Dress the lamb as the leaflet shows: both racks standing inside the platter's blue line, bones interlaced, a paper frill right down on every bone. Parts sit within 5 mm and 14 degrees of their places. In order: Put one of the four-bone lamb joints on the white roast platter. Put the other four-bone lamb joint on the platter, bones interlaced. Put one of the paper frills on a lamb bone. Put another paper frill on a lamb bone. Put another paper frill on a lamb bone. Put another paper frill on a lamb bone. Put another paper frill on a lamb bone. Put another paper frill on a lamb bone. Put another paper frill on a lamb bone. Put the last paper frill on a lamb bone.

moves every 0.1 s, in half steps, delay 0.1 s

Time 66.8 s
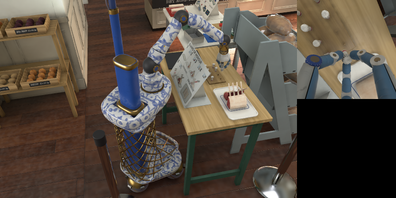C541 R623761622514597520564507424016t500484646i514508646m485509646e543662613

R513458398515500503500
R515462396515500503500t500504499
R515464396515500503500
R517468395514500504500i494497497
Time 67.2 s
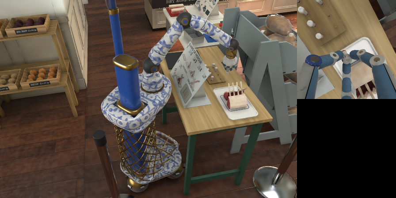C541 R626752600512594531564517425016t500484646i514508647m486509646e546659599

R517470395512500503500
R517474395514500502500
R517476392515500503500i495496497
R517480392518500504500
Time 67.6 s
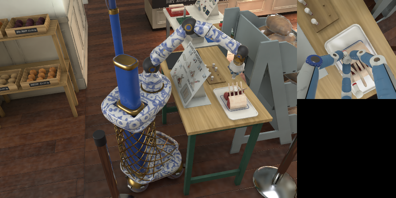C541 R629745578510591541564526427016t500485647i514508646m485509646e552662586

R517486392520500502500
R518496394521500504500
R520508403524500504500
R514524433525500503500
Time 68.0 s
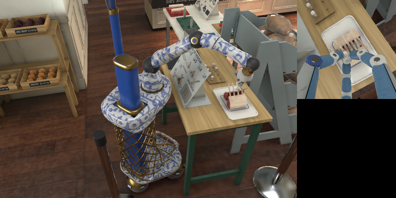C541 R632742555507584554563538432016t500484647i514507646m485509646e560674568

R508532465522502503500
R504522489
R502510499504500499500i496497498m504497499
Ri496498498m503498499
